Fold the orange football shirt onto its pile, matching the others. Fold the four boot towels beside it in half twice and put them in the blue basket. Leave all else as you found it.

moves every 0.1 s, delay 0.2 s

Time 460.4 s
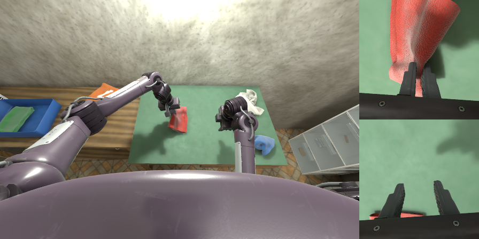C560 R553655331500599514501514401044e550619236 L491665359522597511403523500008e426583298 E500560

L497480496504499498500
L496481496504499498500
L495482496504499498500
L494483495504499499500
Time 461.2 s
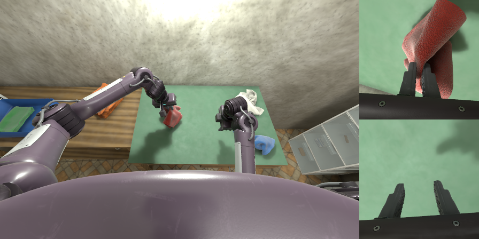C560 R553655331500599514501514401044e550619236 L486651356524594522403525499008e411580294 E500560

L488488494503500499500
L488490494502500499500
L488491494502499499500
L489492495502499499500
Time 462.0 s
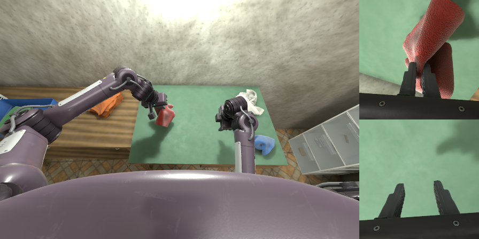C560 R553655332500599514501514401044e550619237 L476644352524592529403526500008e400578287 E500560

hold
hold
hold
hold
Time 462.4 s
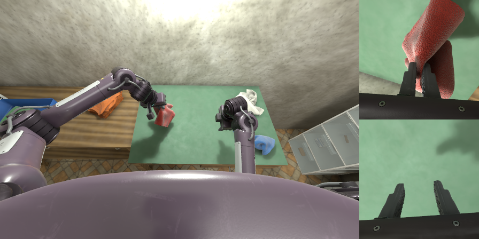C560 R553655331500599514501514401044e550619236 L476643352525592529403526500008e399578287 E500560

hold
hold
hold
hold
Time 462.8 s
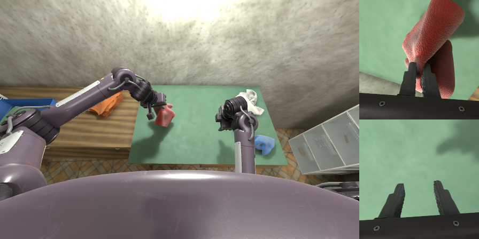C560 R553655331500599514501514401044e550619236 L476643352525592529403526500008e399578287 E500560

hold
hold
hold
hold
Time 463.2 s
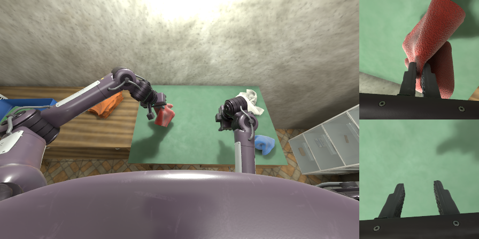C560 R553655331500599514501514401044e550619236 L476643352525592529403526500008e399578287 E500560

hold
hold
hold
hold
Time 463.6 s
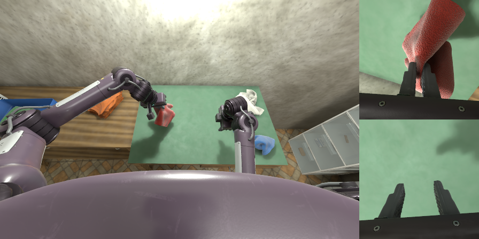C560 R553655331500599514501514401044e550619236 L476643352525592529403526500008e399578287 E500560

hold
hold
hold
hold
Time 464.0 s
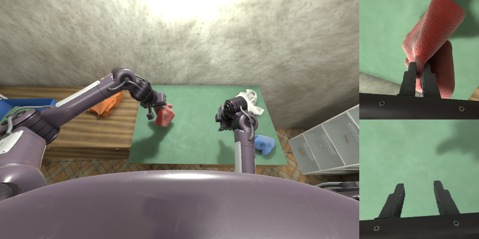C560 R553655331500599514501514401044e550619236 L476643352525592529403526500008e399578287 E500560

hold
hold
hold
hold
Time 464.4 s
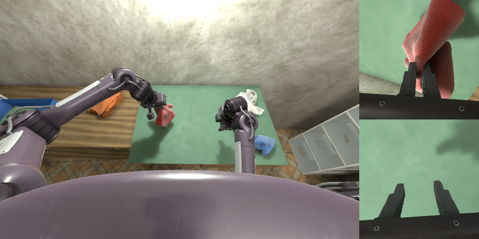C560 R553655331500599514501514401044e550619236 L476643352525592529403526500008e399578287 E500560

hold
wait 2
L500497497499500498500
L500496495497501498500
L500495493496501498500
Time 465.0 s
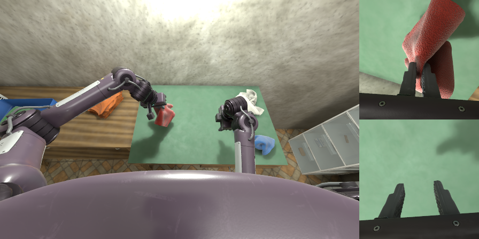C560 R553655331500599514501514401044e550619236 L476643352526592528404527500008e399578287 E500560

L501493492495501497500
L500493492495502497500
L499493492495502497500
L499492491494502496500
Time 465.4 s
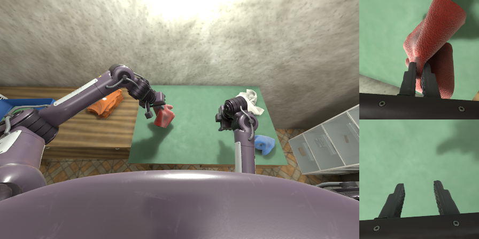C560 R553655331500599514501514401044e550619236 L476641349529593522404530500008e399577287 E500560

L500491491493502496500e499491504
L500492491494502496500e498488505
L500492490494502497500e498490504
L499493490494502497500e499493503
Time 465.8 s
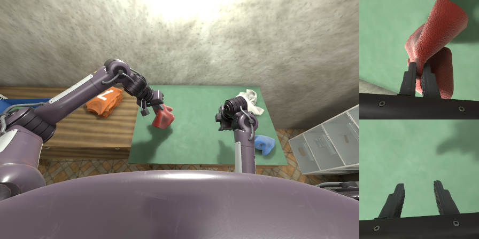C560 R553655331500599514501514401044e550619236 L475638345534593512406535500008e397574288 E500560

L499492491494502496500e499493503
L500493492494502496500e499493503
L500494493495502497500e500492504
L500494493496502498500e500493503
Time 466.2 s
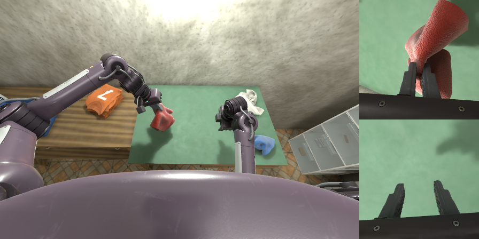C560 R553655331500599514501514401044e550619236 L475635342539592502408539499008e396570289 E500560

L500495494497501498500e500494503
L500497496
hold
L501499499500500499500
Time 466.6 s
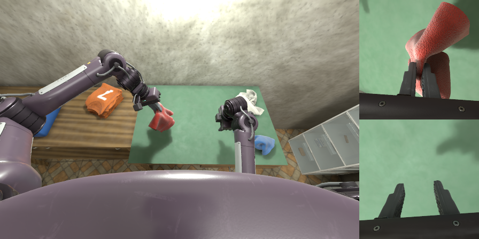C560 R553655331500599514501514401044e550619236 L475633340540591497409540499008e396567289 E500560

hold
hold
hold
hold
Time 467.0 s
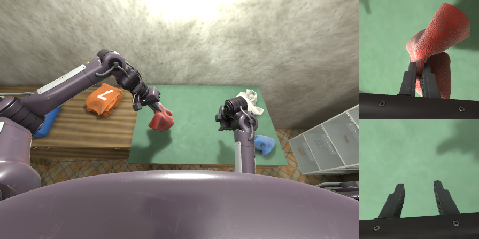C560 R553655331500599514501514401044e550619236 L475633340541591497409541499008e396567289 E500560

hold
hold
hold
hold
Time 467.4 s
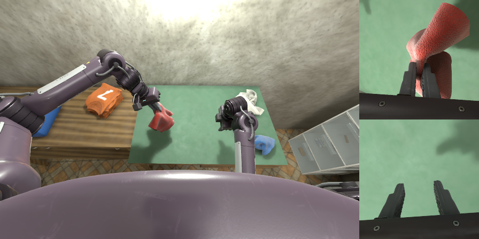C560 R553655331500599514501514401044e550619236 L475633340541591497409541499008e396568289 E500560

hold
hold
hold
hold
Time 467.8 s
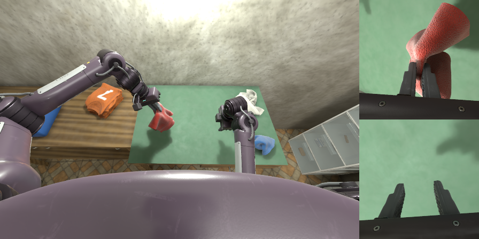C560 R553655331500599514501514401044e550619236 L475633340541591497409541499008e396568289 E500560

hold
hold
hold
B500505500
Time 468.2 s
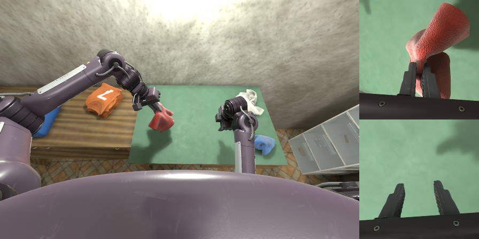C560 R553655331500599514501514401044e550619236 L475633340541591497409541499008e396568289 E500560

B500512500
B500520500
B499528501
B499536501
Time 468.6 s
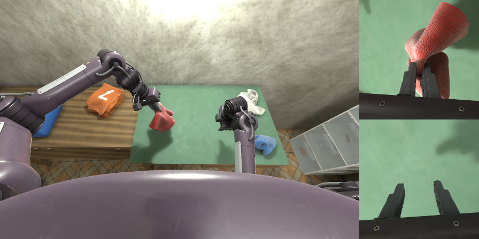C560 R552655331500599514501514401044e548619236 L474633340540591497409540499008e394568289 E500560

L497499498 B500542501
B500547501
B499551501
B499555501
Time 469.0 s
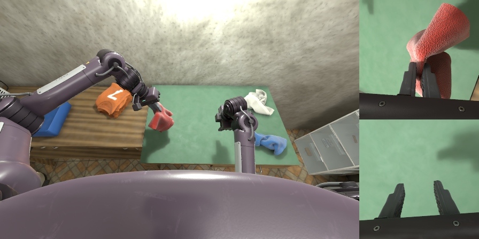C560 R553655332500599514501514401044e549619237 L474633340541591497409541499008e395568289 E500560

B499559501
B499561501
B499562501
B499562502
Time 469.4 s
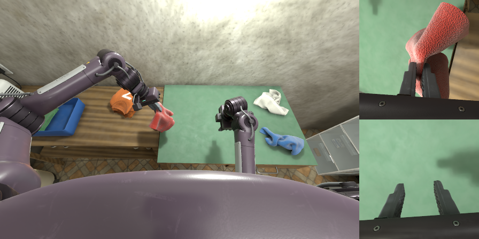C560 R553655331500599514501514401044e553619237 L475633340541591497409541499008e399568289 E500560

B499561502
B499559501
B499556500
B499552501
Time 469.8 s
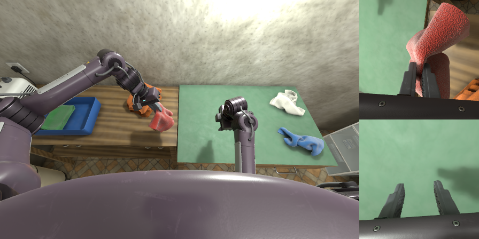C560 R553655331500599514501514401044e553619236 L475633340541591497409541499008e399567289 E500560

B499547501
B500541501
B500534501
B500527501
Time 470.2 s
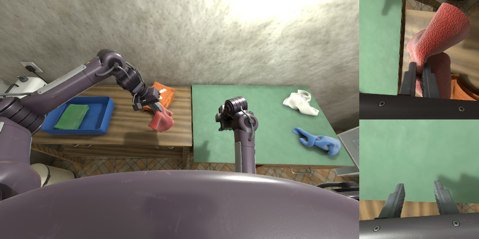C560 R553655332500599514501514401044e553619237 L475633340541591497409541499008e399568290 E500560

B499520500
B500513500
B500506500
B501505500
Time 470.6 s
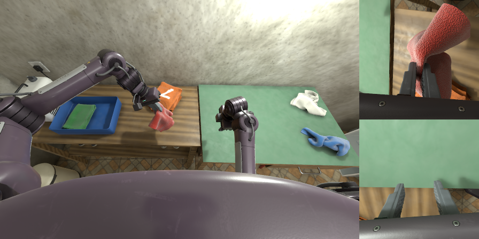C560 R553655331500599514501514401044e551619236 L475633340541591497409541499008e397568289 E500560

B503511500
B506520500
B508528500
B509536500
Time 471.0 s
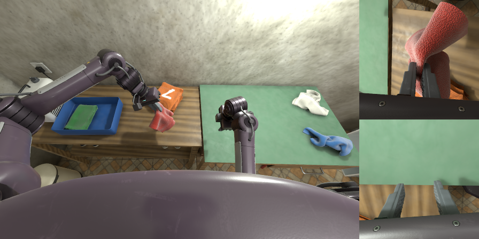C560 R552655332500599514501514401044e549619237 L474633340540591497408540499008e395568289 E500560

B511543500
B513549500
B514553500
B515556500
